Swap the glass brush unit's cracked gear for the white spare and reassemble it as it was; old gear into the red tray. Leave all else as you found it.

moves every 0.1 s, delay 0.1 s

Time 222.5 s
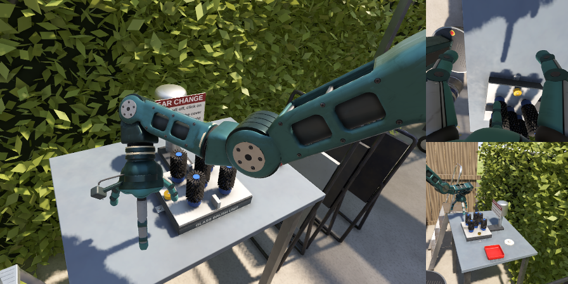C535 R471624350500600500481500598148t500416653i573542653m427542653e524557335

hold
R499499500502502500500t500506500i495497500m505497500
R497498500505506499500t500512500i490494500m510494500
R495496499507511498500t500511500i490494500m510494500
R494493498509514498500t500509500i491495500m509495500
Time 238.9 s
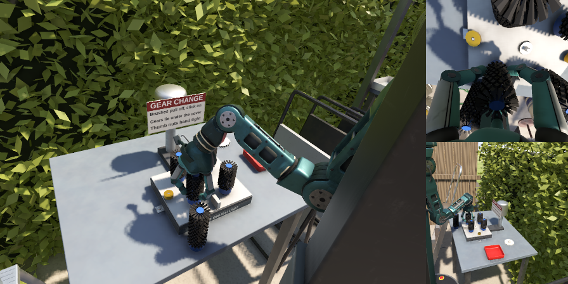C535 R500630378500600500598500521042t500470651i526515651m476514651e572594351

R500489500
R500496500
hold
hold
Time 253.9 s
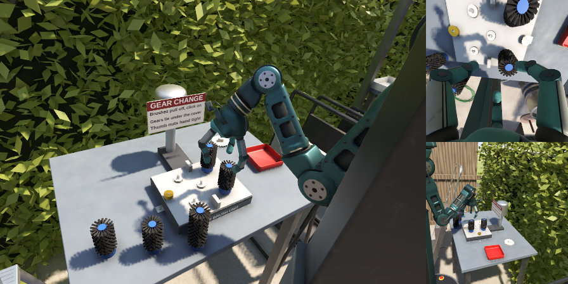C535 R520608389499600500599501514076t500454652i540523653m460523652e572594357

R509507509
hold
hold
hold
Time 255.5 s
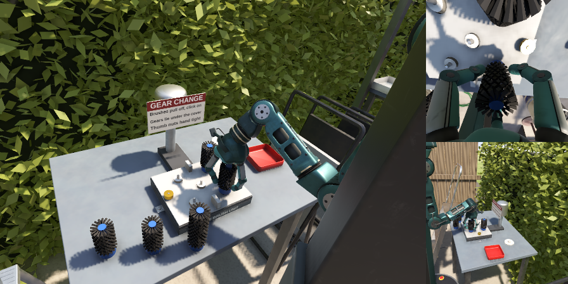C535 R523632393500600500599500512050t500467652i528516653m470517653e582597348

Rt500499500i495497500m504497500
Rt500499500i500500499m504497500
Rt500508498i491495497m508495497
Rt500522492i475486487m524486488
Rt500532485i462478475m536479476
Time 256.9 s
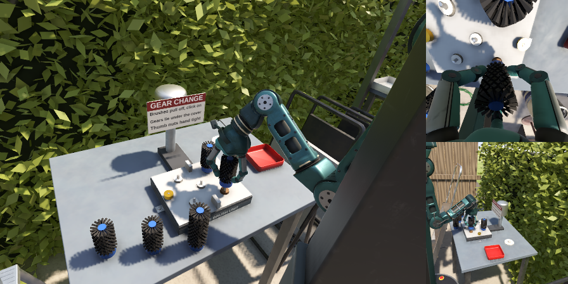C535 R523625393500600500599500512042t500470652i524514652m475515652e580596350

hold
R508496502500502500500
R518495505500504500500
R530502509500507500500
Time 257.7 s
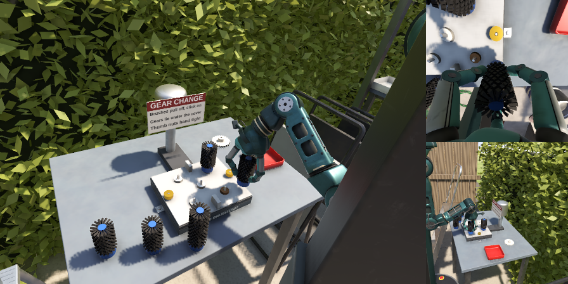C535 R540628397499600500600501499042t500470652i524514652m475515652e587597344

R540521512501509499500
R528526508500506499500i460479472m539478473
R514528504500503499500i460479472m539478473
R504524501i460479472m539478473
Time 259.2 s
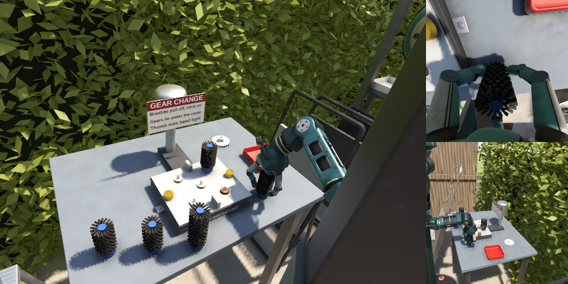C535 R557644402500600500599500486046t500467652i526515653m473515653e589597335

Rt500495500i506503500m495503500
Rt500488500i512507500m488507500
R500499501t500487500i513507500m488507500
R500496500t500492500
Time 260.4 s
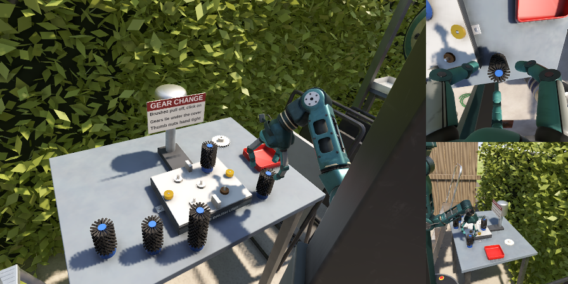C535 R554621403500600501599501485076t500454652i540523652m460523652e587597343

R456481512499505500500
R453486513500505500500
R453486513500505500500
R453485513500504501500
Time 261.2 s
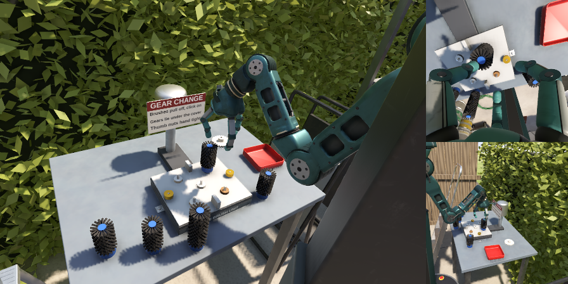C535 R516607414501600500596499471076t500454652i540523652m460523652e567591368

R482513504501502501500
R494512501
hold
R501501500
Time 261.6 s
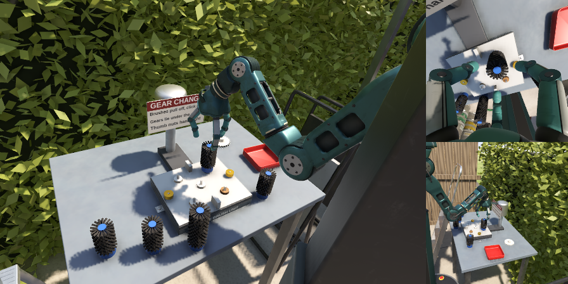C535 R509611416500600500595500469076t500454652i540523652m460523652e563589370

hold
R500502500t500502500i498499500m502499500
R500512500t500505500i496498500m504498500
R500524500i496498500
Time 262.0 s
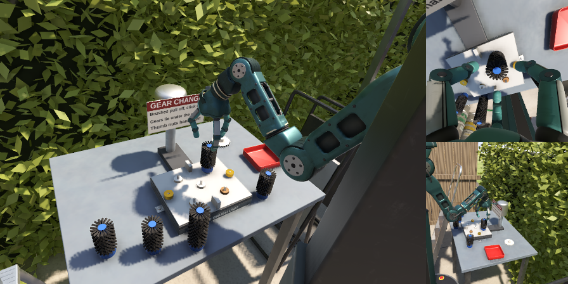C535 R509611416500600500595500469075t500455652i539523652m460523652e563589369

R501535500t500504500i496497500m504498500
R501539500t500504500i496497500m504498500
R500536500t500504500i496497500m504498500
R500529500t500504500i496497500m504498500
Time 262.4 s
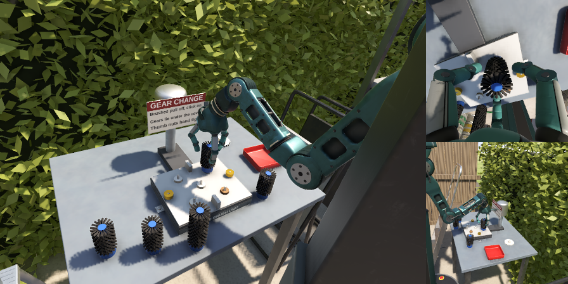C535 R509626416500600500595500469064t500460652i534520653m465520652e567591365

R500517500t500504500i496497500m504498500
Rt500504500i496497500m504498500
Rt500504500i496497500m504498500
Rt500504500i496497500m504498500
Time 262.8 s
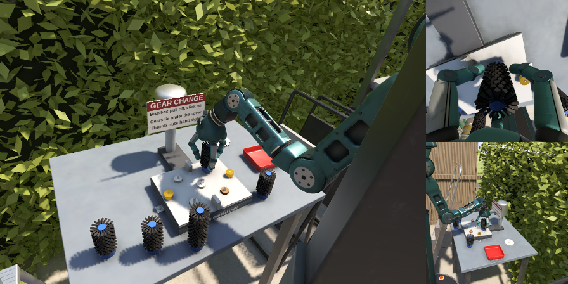C535 R509632416500600500595500469053t500465652i529517653m469518652e569592363

Rt500504500i496497500m504498500
Rt500504500i496497500m504498500
Rt500499500i500500499m501499500
Rt500512496i484491493m515491494
Rt500525489i469482482m530483483
Rt500534483i460477472m539477473
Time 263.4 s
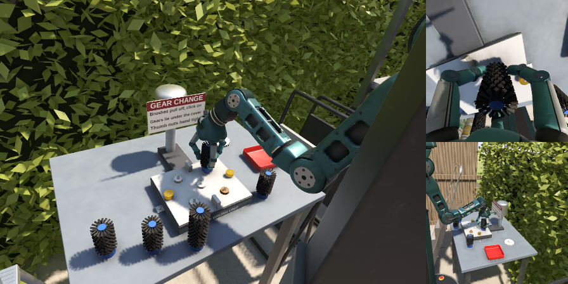C535 R509632416500600500595500469044t500469652i526515652m474515652e569592363

Rt500532483
R500498500
R500492500
R500485500
R500481499
R500483500
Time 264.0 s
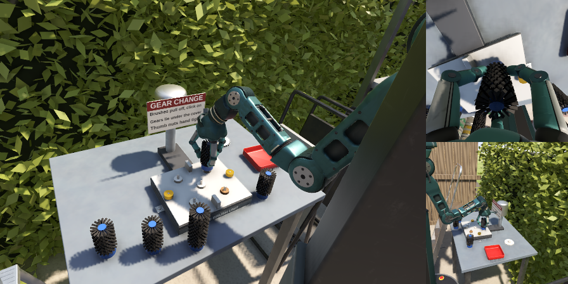C535 R509629416500600500595500469042t500470651i524514652m474515652e568592364

R500489500
hold
hold
hold
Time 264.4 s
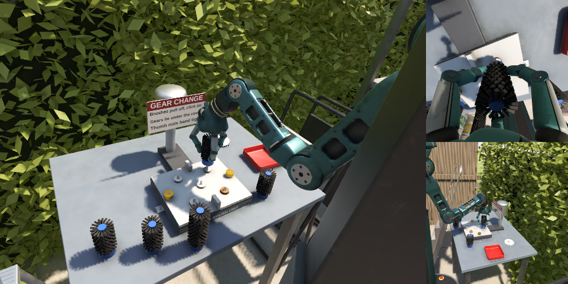C535 R509625416500600500595500469042t500470651i524514652m474515652e567591365

R514499501
R529499502
R543499503
R551498504
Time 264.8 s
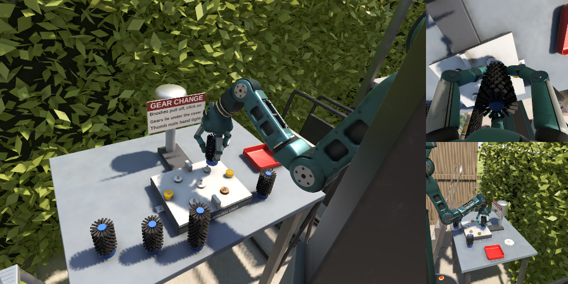C535 R514625416500600500595500469042t500470651i524514652m474515652e570593363

R555498505
R555499505
R554499505
R554499505
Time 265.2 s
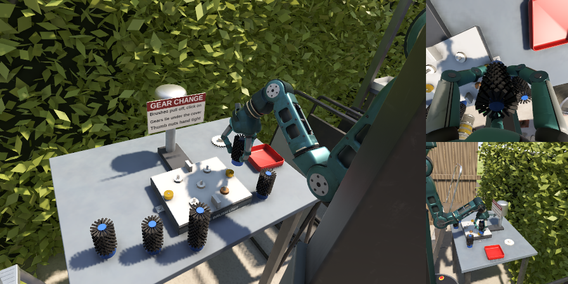C535 R537624418499600501595501469042t500470651i524514652m474515652e580595358

R554500505
R553504505
R548516504
R540528503
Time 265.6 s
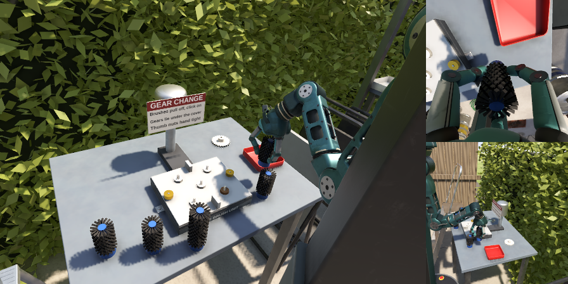C535 R560625419499600501595501469042t500470651i524514652m474515652e586596355

R526536502
R512538501
R503532500500500498500
R501522500
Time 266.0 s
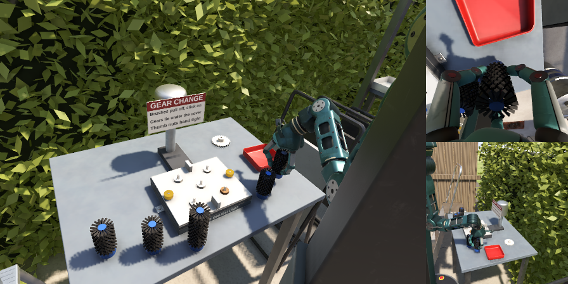C535 R572639420499600500595501469042t500470651i524514652m474515652e588597350

R500510500
hold
hold
Rt500517494i479487490m521487490
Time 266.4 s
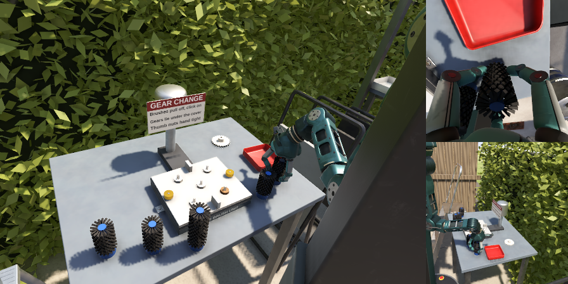C535 R572644420501600500595499469042t500471651i524514652m474515651e588597349

R499500500t500501500i499500500m501500500
Rt500499500i501500500m499500500
Rt500499500i501500500m499500500
Rt500499500i501500500m499500500
Rt500498500i501501500m499501500
Rt500491500i509505500m492505500
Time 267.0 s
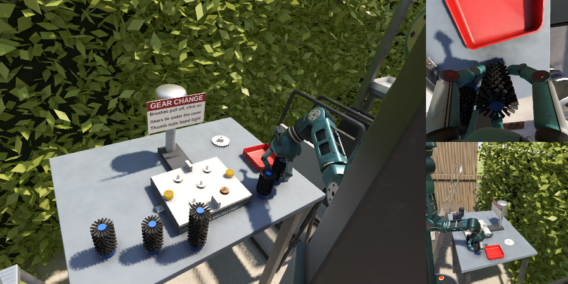C535 R572644420501600500595499469048t500468652i527516652m472516652e588597349

R500499500t500489500i510506500m491505500
R500496500t500493500i508504500m494504500
R500492500i503502500
R500482501
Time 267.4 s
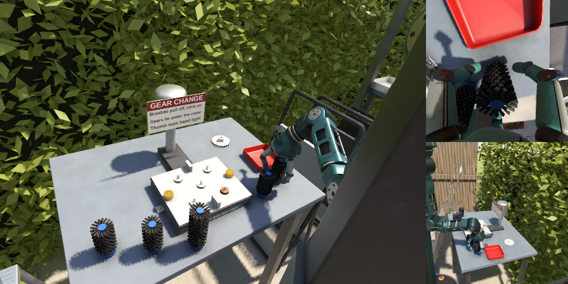C535 R572643420501600500595499469067t500458652i536521652m464521652e588597349

R500471501
R500458501
R496453499
R478466495
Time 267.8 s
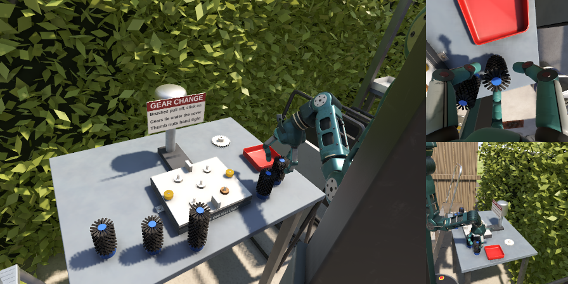C535 R572629420501600501595499469067t500458652i536521652m464521652e588596352

R459484491
R449494489
R446497489500500501500
R446499489
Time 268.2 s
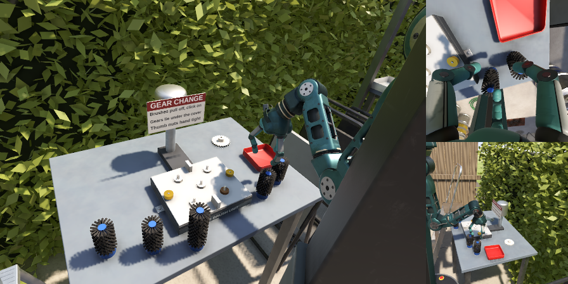C535 R552622416501600500595499469067t500458652i536521652m464521652e584596355

R448502489
R452511490
R459522491
R473528494
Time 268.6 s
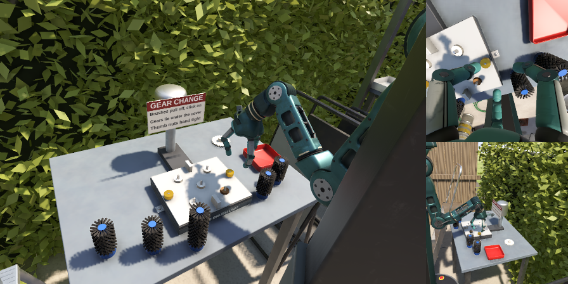C535 R533625413501600500595499469067t500458652i536521652m464521652e580596356

R488528497
R498517500
R501506500
hold
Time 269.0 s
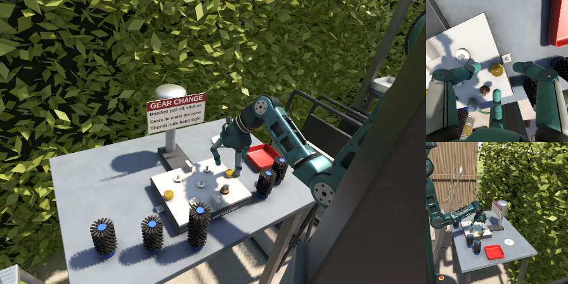C535 R528634412500600500595500469067t500458652i536521652m464521652e580596354

hold
R500507500t500502500i498499500m502499500
R500513500t500504500i496498500m504498500
R500516500
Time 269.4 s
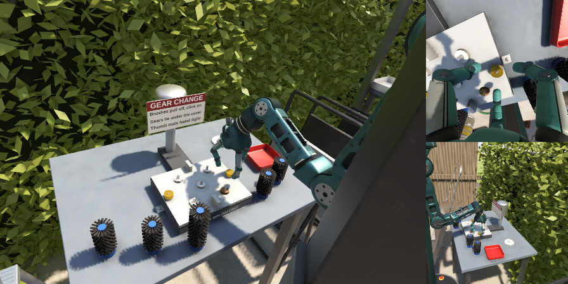C535 R528636412500600500595500469066t500459652i535520652m465520652e580596353

R500515500500503500500t500504500i496498500m504498500
R500510500500519500500t500504500i496498500m504498500
R500503500500533500500t500504500i496498500m504498500
R500500500501526501500t500504500i496498500m504498500
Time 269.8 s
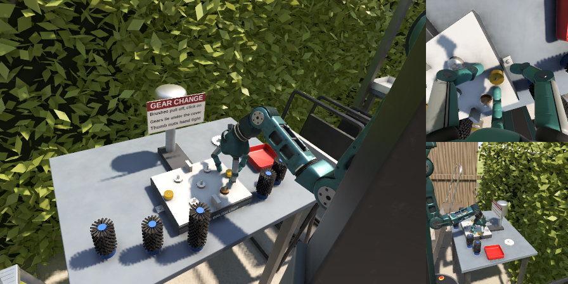C535 R528641412500600500588499452055t500464652i531518652m469518652e581596352

R500499500501511501500t500504500i496498500m504498500
Rt500504500i496498500m504498500
R500500500t500504500i496498500m504498500
Rt500504500i496498500m504498500
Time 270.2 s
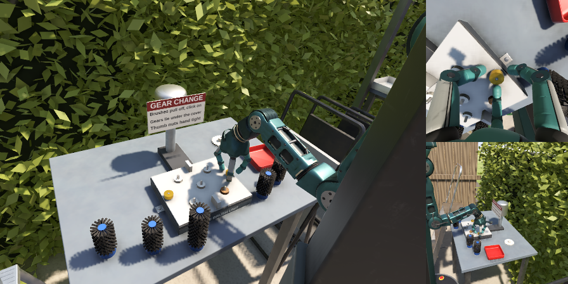C535 R528641412500600500578501438045t500469652i526515652m474515652e582597350

Rt500504500i496498500m504498500
Rt500504500i496498500m504498500
Rt500504500i496498500m504498500
Rt500504500i496498500m504498500
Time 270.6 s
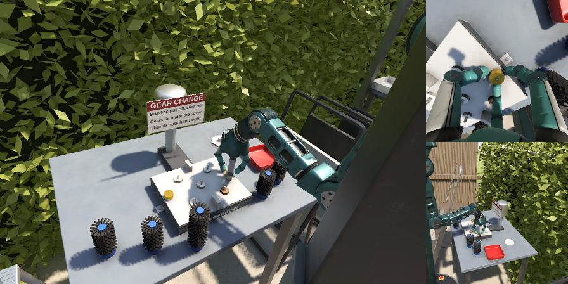C535 R528641412500600500579500438034t500474652i522513652m478513652e582597350

R500500500500497500500t500504500i496498500m504498500
R500500500500482500500t500504500i496498500m504498500
R501500500500465499500t500504500i496498500m504498500
R500500501500457500500t500499501i499500500m504498500
